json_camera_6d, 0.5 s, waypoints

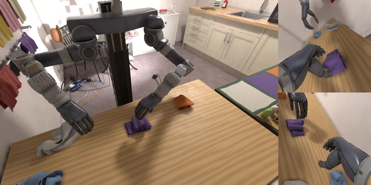R -244 143 584, 3 74 67, 86 32 -39, 50, tips 15 14 124, 21 79 125, 4 80 125, -13 80 122, -28 82 109. L 27 113 721, -15 80 58, 86 -18 47, 74, tips 15 -2 125, 21 -92 126, 4 -91 125, -13 -92 122, -28 -94 108. Base. Camera 1449, -3 -74 -67
{"right": {"position": [-0.244, 0.143, 0.584], "rotation": [0.502, -0.592, 0.630, 0.864, 0.318, -0.390], "gripper": 0.050, "thumb": [0.015, 0.014, 0.124], "index": [0.021, 0.079, 0.125], "middle": [0.004, 0.080, 0.125], "ring": [-0.013, 0.080, 0.122], "little": [-0.028, 0.082, 0.109]}, "left": {"position": [0.027, 0.113, 0.721], "rotation": [-0.481, -0.575, 0.662, 0.864, -0.179, 0.471], "gripper": 0.074, "thumb": [0.015, -0.002, 0.125], "index": [0.021, -0.092, 0.126], "middle": [0.004, -0.091, 0.125], "ring": [-0.013, -0.092, 0.122], "little": [-0.028, -0.094, 0.108]}, "base": [0.000, 0.000, 0.000]}

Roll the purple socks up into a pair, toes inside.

{"right": {"position": [-0.244, 0.144, 0.583], "rotation": [0.502, -0.592, 0.630, 0.864, 0.319, -0.390], "gripper": 0.051, "thumb": [0.015, 0.014, 0.124], "index": [0.021, 0.079, 0.125], "middle": [0.004, 0.080, 0.125], "ring": [-0.013, 0.080, 0.122], "little": [-0.028, 0.082, 0.109]}, "left": {"position": [0.013, 0.126, 0.729], "rotation": [-0.463, -0.586, 0.665, 0.865, -0.135, 0.484], "gripper": 0.069, "thumb": [0.015, -0.005, 0.125], "index": [0.021, -0.089, 0.126], "middle": [0.004, -0.086, 0.125], "ring": [-0.012, -0.087, 0.122], "little": [-0.028, -0.090, 0.110]}, "base": [0.000, 0.000, 0.000]}
